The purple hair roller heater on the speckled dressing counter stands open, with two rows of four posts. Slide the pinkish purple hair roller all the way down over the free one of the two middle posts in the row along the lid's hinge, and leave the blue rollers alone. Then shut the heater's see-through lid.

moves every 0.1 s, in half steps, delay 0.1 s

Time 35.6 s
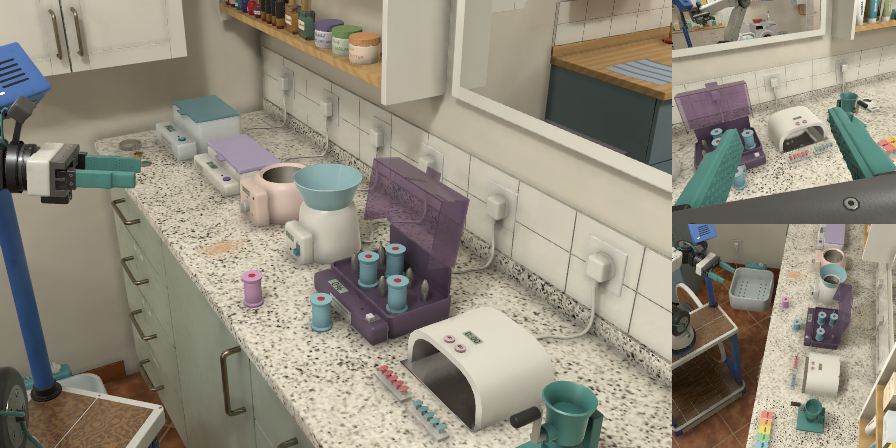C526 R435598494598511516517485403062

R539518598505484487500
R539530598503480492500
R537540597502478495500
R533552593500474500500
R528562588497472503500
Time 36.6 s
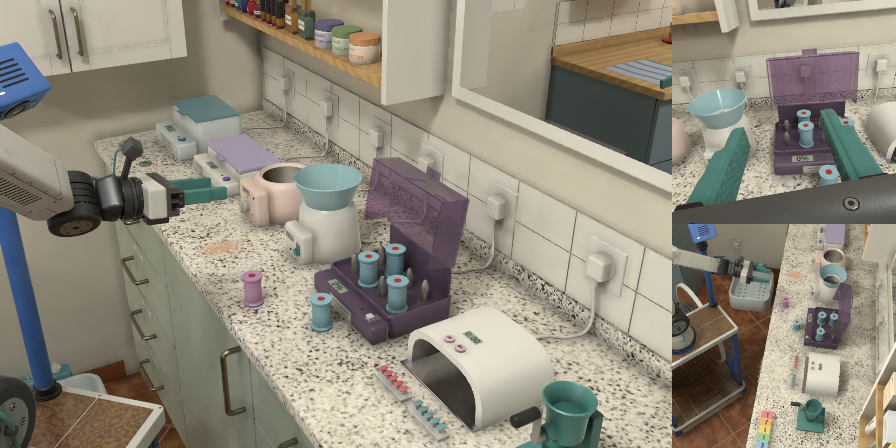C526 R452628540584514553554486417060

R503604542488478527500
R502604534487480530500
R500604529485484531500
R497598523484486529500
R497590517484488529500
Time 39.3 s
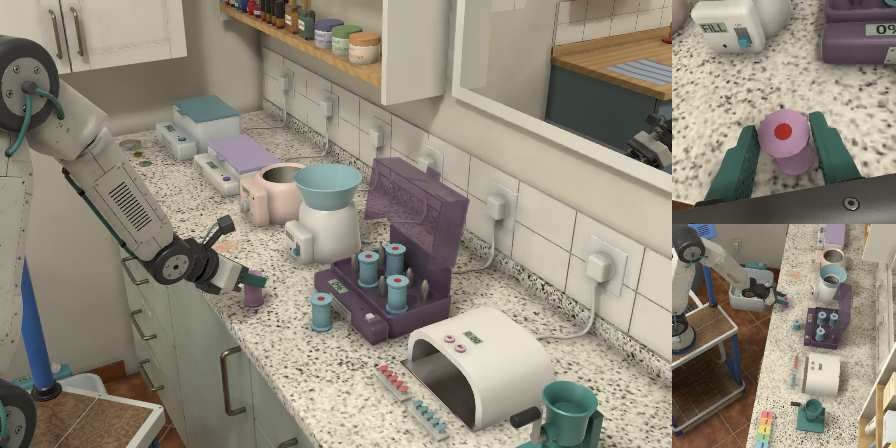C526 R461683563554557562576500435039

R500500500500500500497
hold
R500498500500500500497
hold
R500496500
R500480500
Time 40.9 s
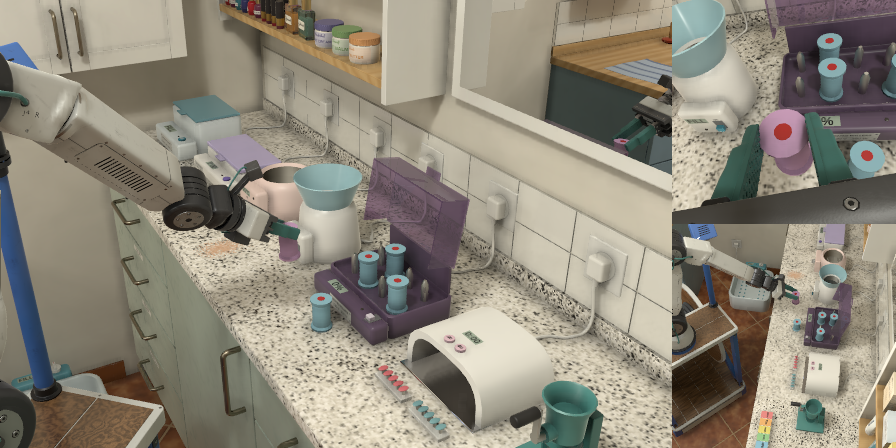C526 R482655557566553553564498423035

R594494471497516503500
R586492472500514504500
R579494476500512504500
R560494482501510502500
R541496488500506500500
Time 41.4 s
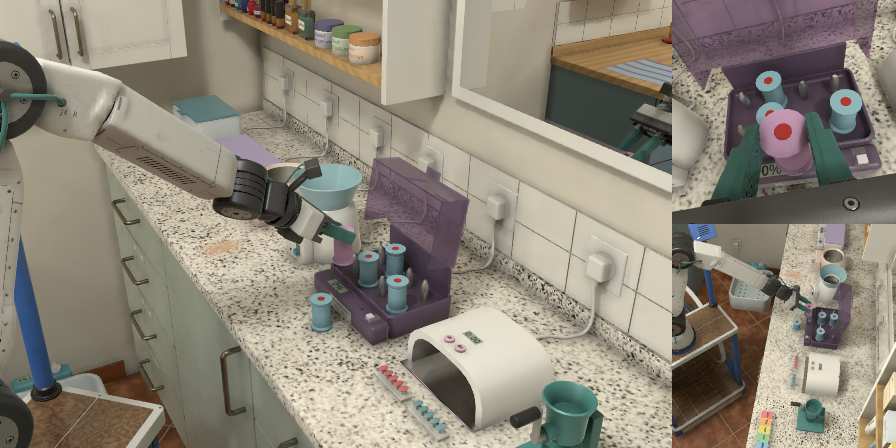C526 R506653550570557543552500415035

R519496494500504500500
hold
hold
R500500500
R503500501
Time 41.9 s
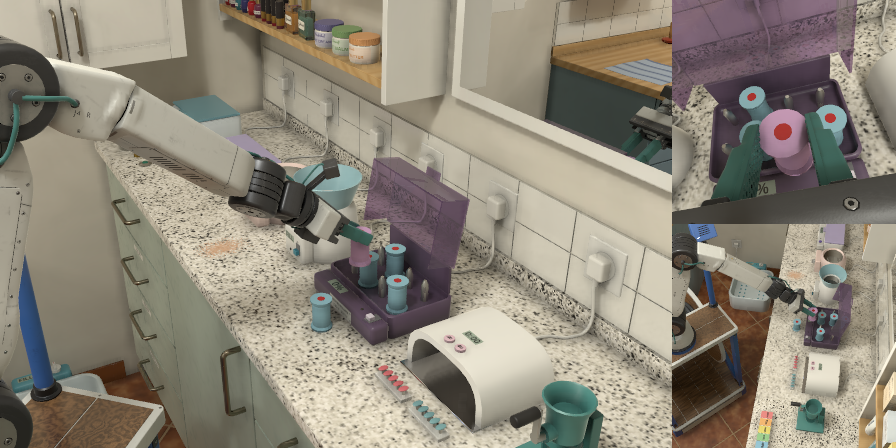C526 R512652548571557541550500413035

R517500510
R532502518
R547504527
R556502532
R559504535
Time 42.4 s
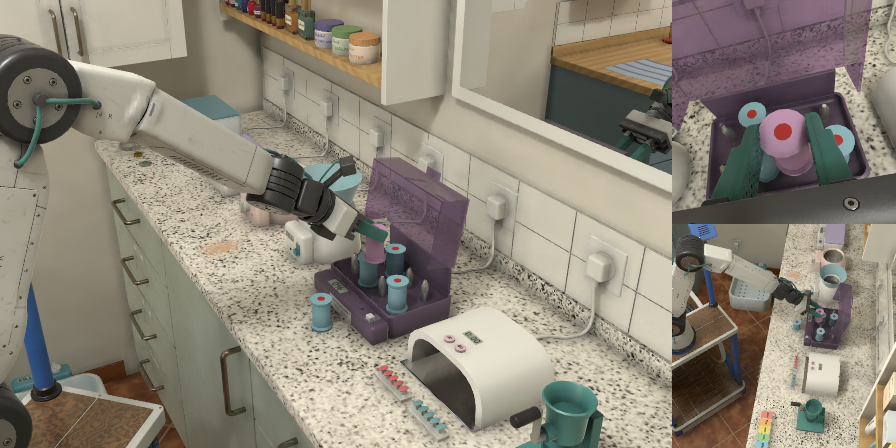C526 R520653553571557541550500413035

R559504533
R553508531
R544512524
R527522516
R512530508
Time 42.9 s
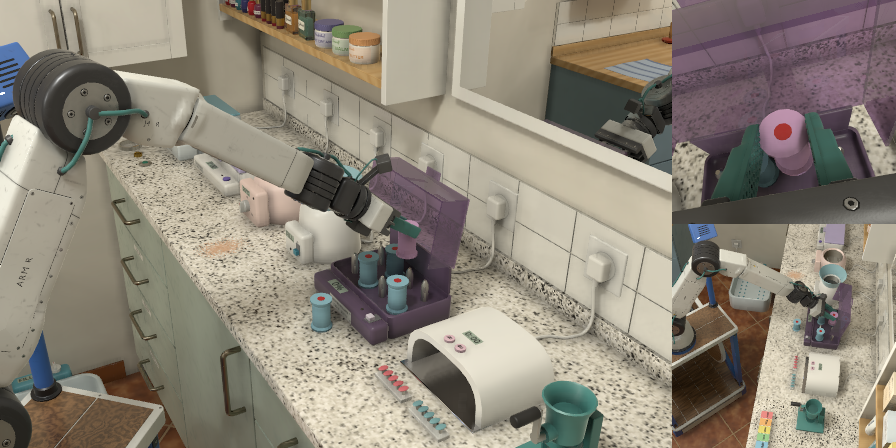C526 R534656561571557541550500413035

R504536505
R503536501
R500538500
R499538498
R499538498
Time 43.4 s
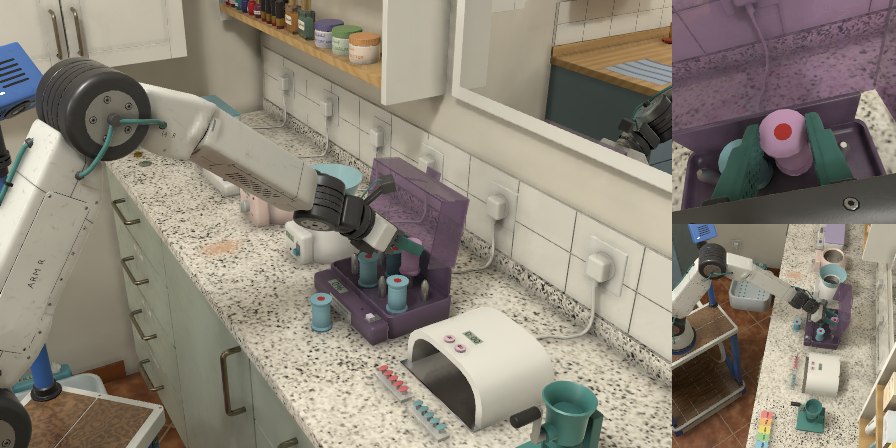C526 R535666561571557541550500413035

R500538500
R500530500
R500520500
R499510498
hold
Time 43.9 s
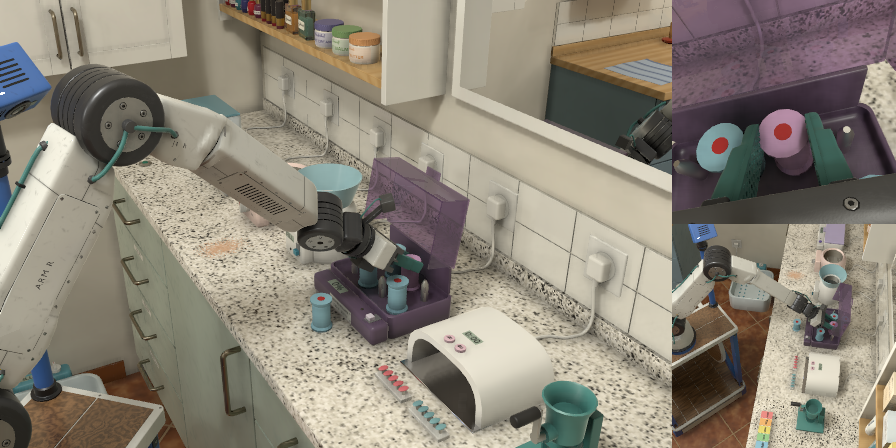C526 R536674561571557541550500413035

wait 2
R500500500500500500504
hold
R491494495
R476482486
R466466482
R463454486501500497500
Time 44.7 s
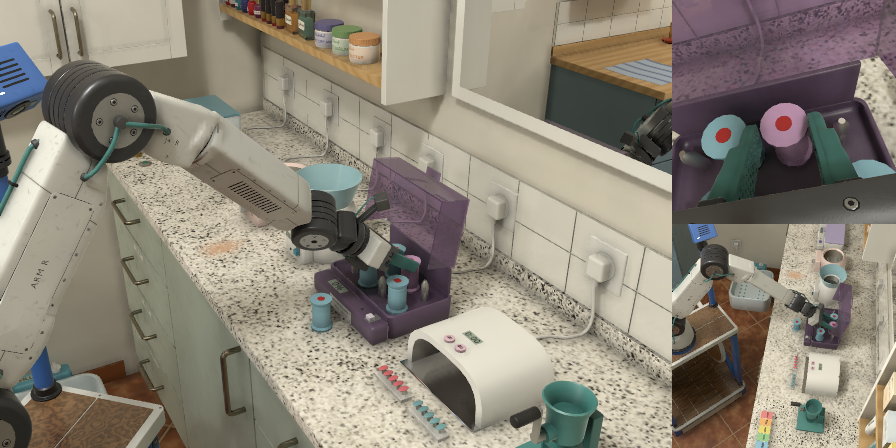C526 R532672559571557541550500413039

R470438496
R482418508500500496500
R490406517501500493500
R494400520501500493500
R500396520502500495500
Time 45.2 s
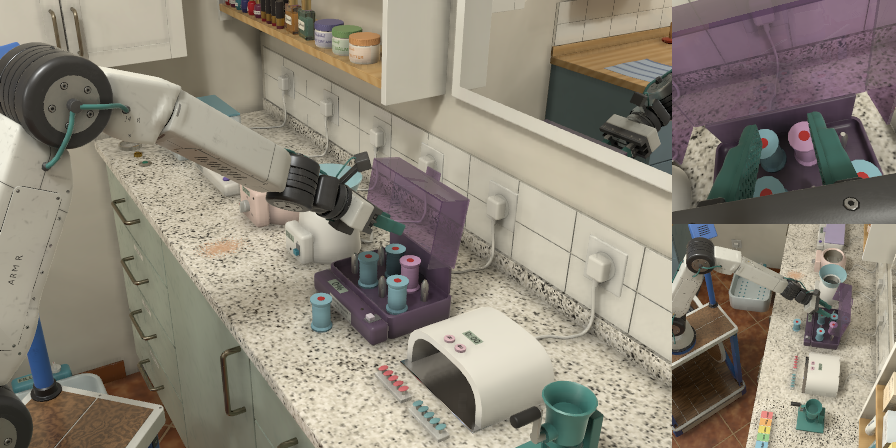C526 R526651561574553541550499413039

R506400517503500497500
R508418512504500498500
R508438508504500498500
R508464503
hold
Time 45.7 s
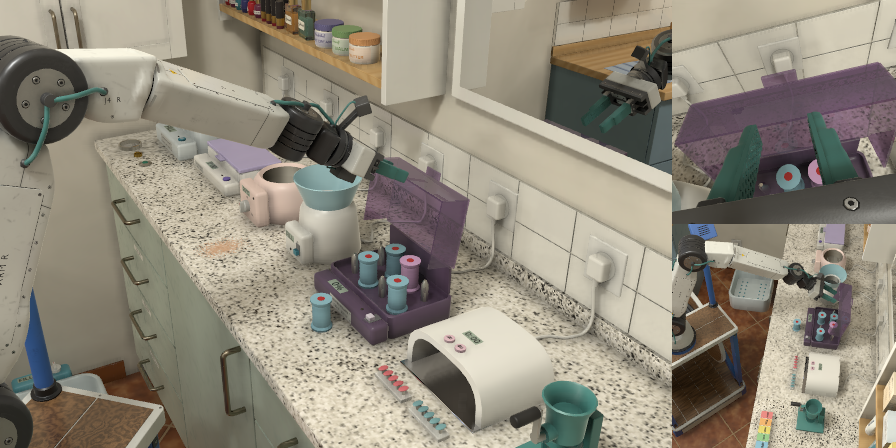C526 R528629564575550543550500413039

R500496500
hold
R500500500
R511504506500500500517
R529506516
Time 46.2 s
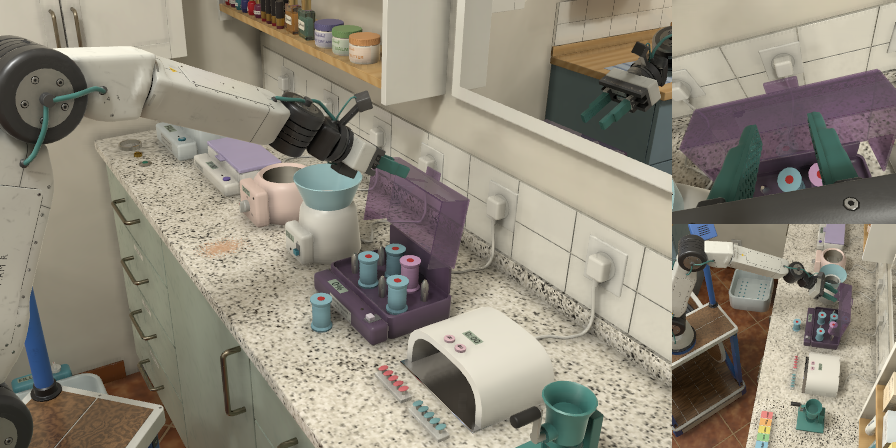C526 R528628565575550543550500413039

R544508526
R556510532
R553512531
R542512525
R530512519
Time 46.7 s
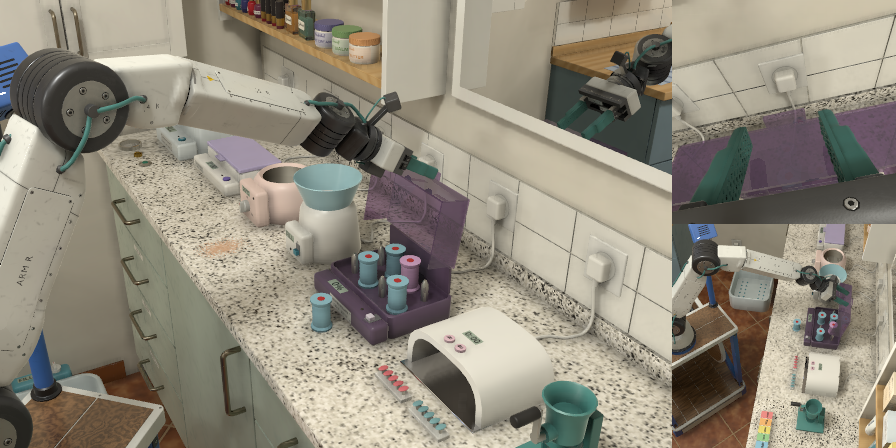C526 R542631573575550543549500413056

R526516515
R519510509
hold
hold
R500500500
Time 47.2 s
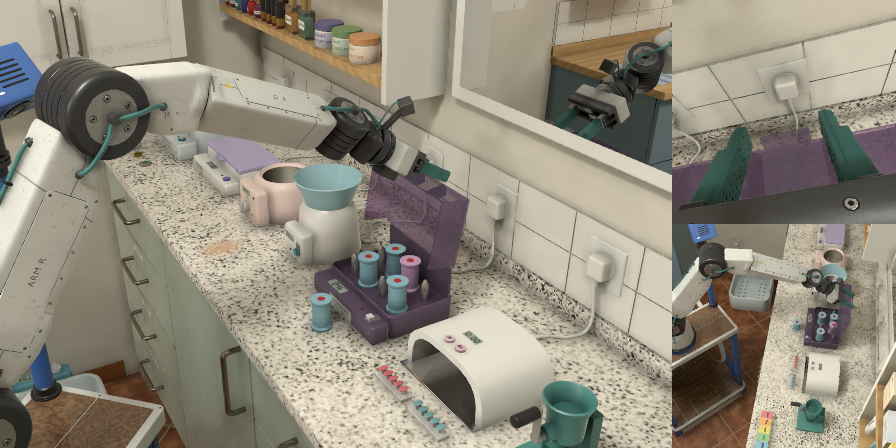C526 R546633575575550543550500413056

hold
R500500500500500500480
hold
hold
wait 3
R495498498
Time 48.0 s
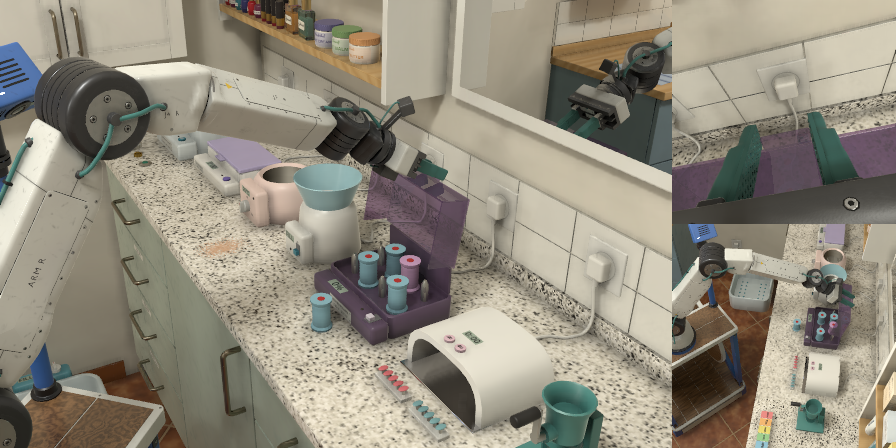C526 R546633575575550543550500413040

R489498494500500500495
R479496487
R469496483499500503500
R459500477498498505500
R451502474497500503500
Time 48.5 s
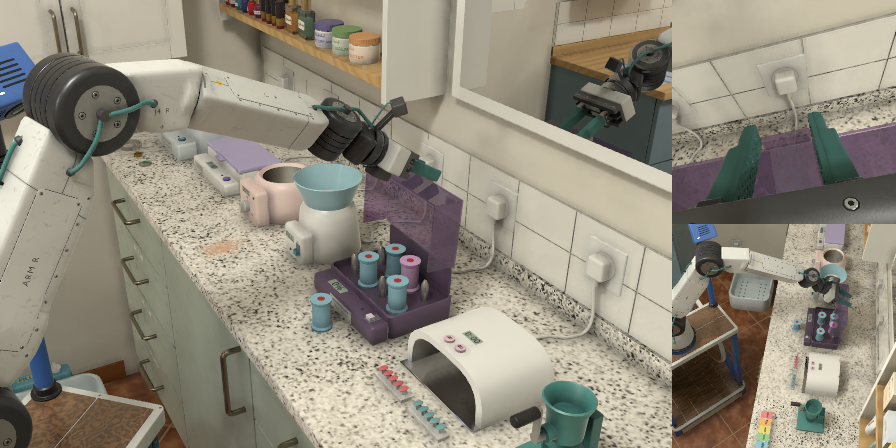C526 R542633572575551543550500413040

R448508471498500505500
R445516470496500506500
R442524469496500506500
R444532468496500506500
R447538469496500506500
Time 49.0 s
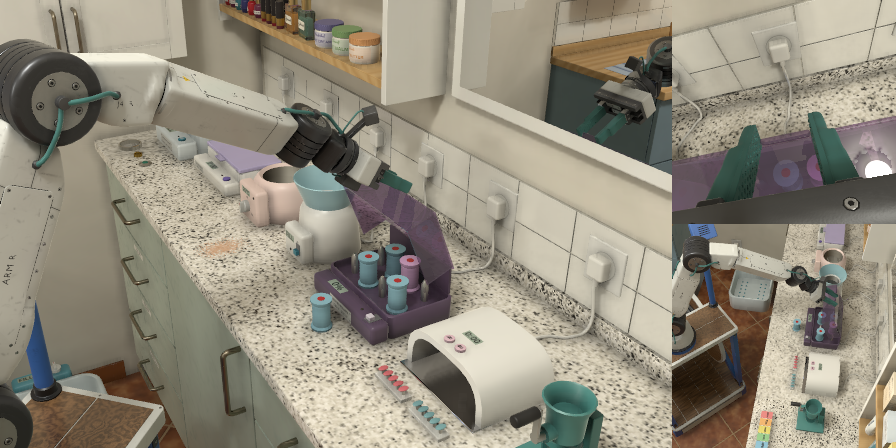C526 R528636564573555542550500413040

R450544472496500506500
R456550476
R460556479498500505500
R466558482496500506500
R474556485496500506500
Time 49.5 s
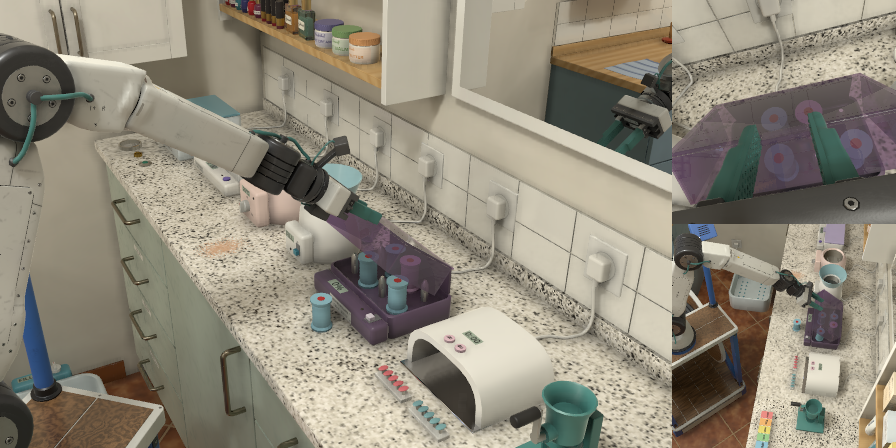C526 R515648557570559540550500413040

R480554489498500505500
R486550493497500503500
R491544495497500503500
R495538498497500503500
R497528499
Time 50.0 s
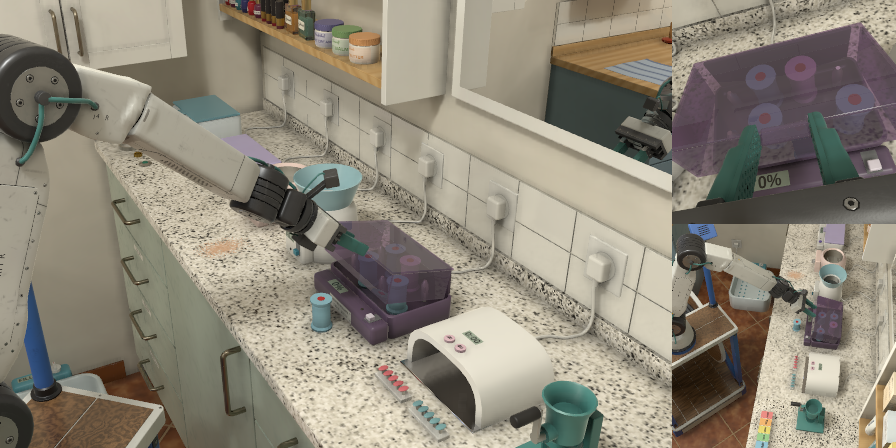C526 R510662554568563539550500413040

R498520501
R500516500499500503500
R500512500
R500510500
hold
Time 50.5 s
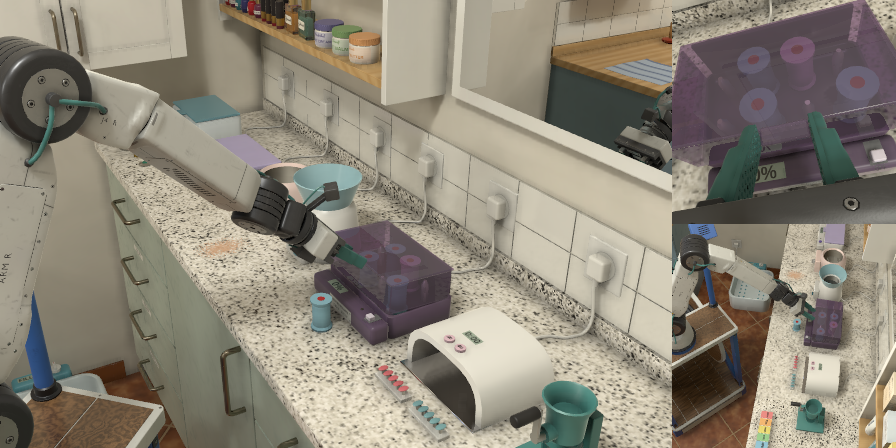C526 R509667554567564538550500413040

R501506502
hold
R501504502
hold
R501504502
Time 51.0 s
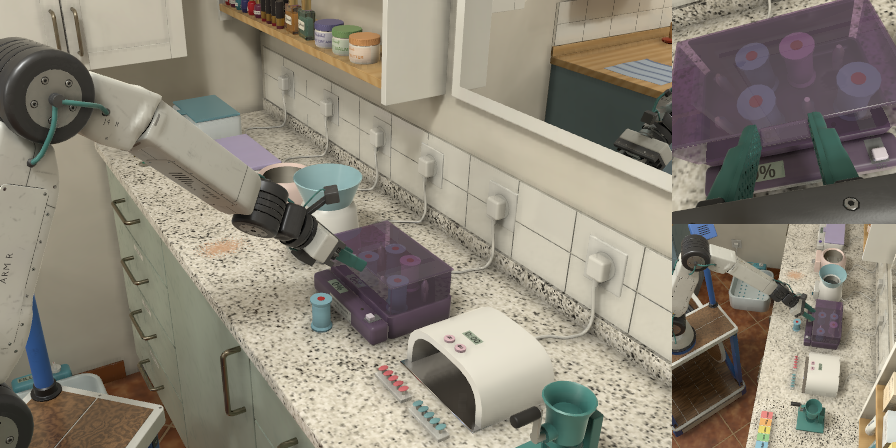C526 R509669554567564538550500413040

R501504502
hold
hold
R500500500
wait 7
R500500500500500500516
hold
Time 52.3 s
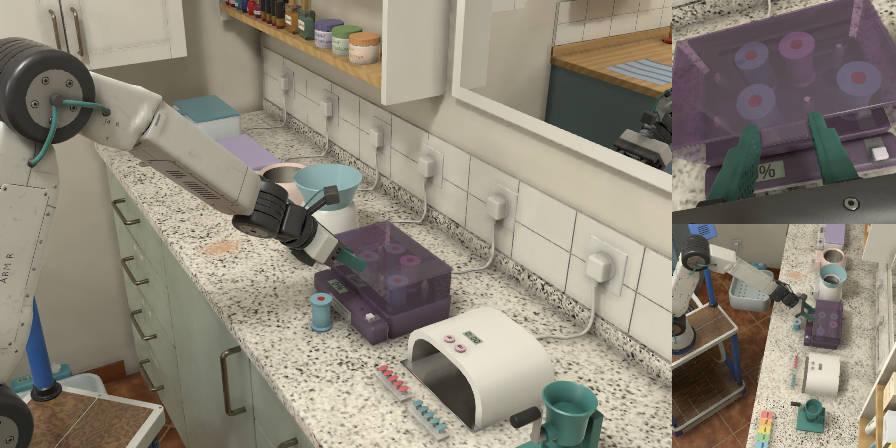C526 R509669554567564538550500413040

hold
hold
R497496497
R483484490
R466470482
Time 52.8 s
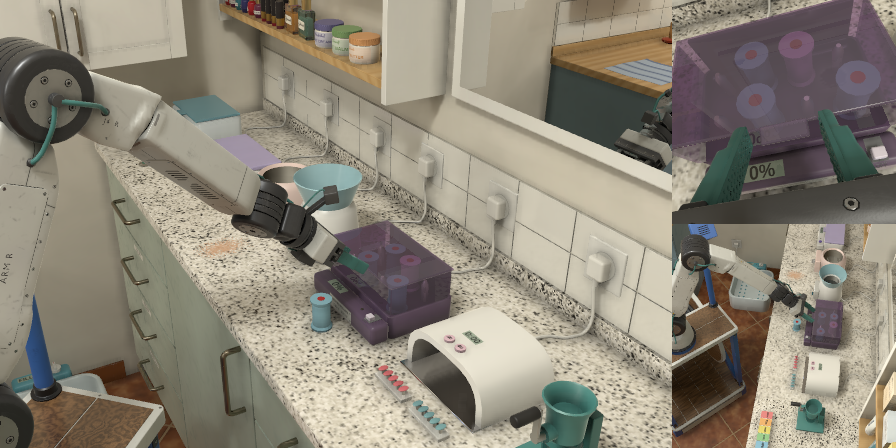C526 R508668553567564538550500413056

R454456475
R447444469
R441436467
R441438467
R453452473
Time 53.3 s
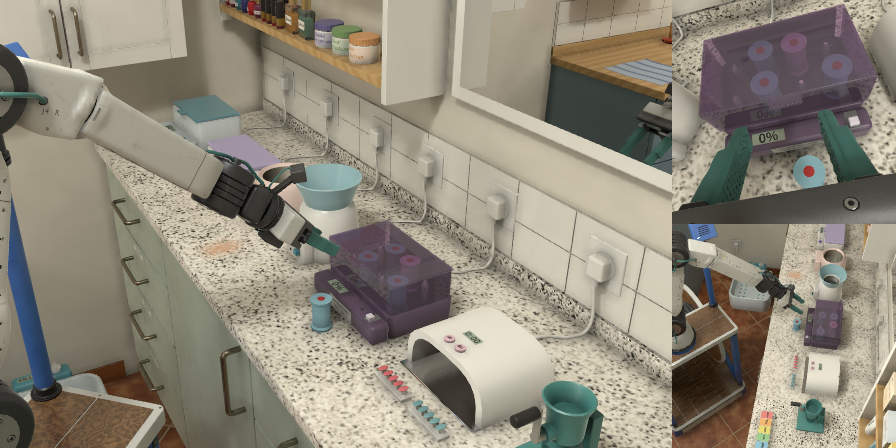C526 R495654545567564538550500413056

R468468482
R485484491
hold
hold
hold
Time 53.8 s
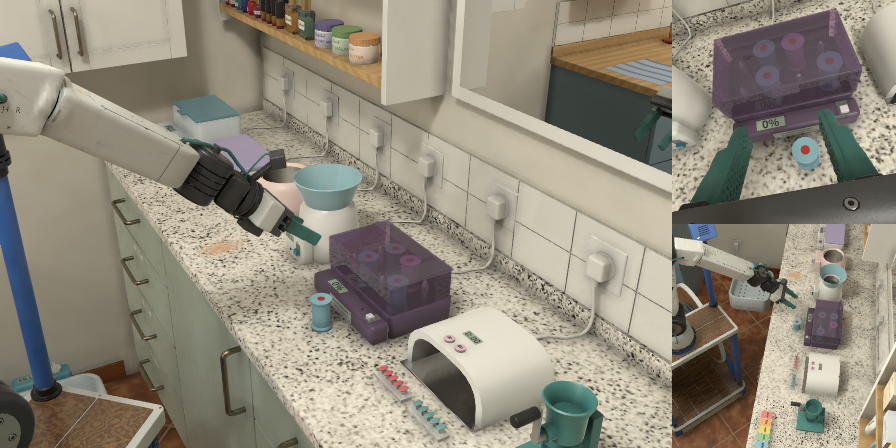C526 R489648542567564538550500413056

hold
hold
hold
hold
hold
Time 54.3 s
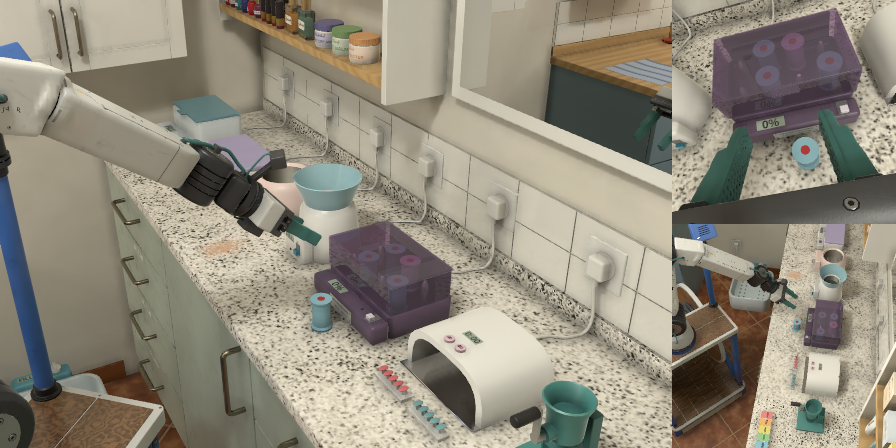C526 R489648542567564538550500413056

hold
hold
hold
hold
hold
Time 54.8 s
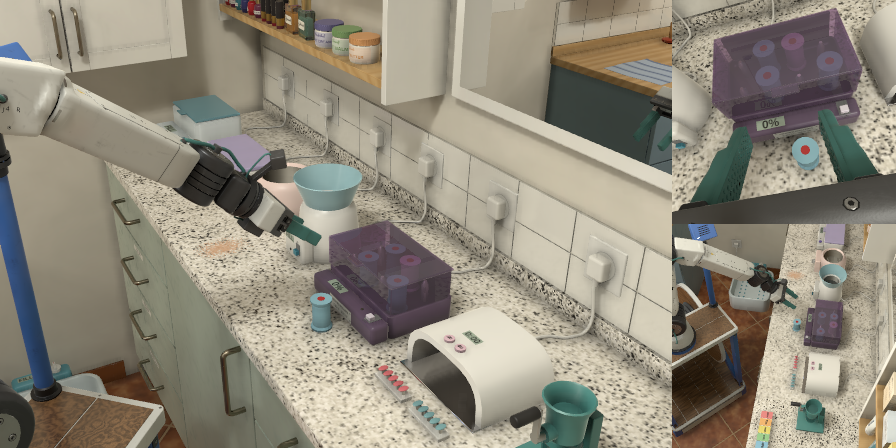C526 R489648542567564538550500413056

done
